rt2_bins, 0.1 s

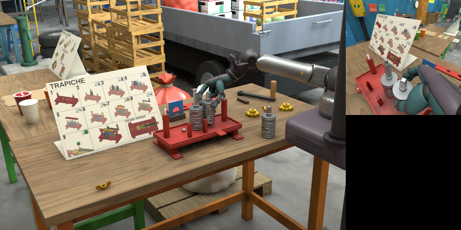R 517 205 144, -24 51 -83, 90 43 1, 46, tips 14 18 124, 22 78 125, 6 80 126, -10 43 56, -22 42 51. Base. Camera -736 1049 707, 81 -44 -37, -49 -87 -5

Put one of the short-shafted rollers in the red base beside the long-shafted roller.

0 128 128 126 128 128 128 172 128 128 128 128 128 128 128 128 128 128 128 128 128 128 128 128 128 128
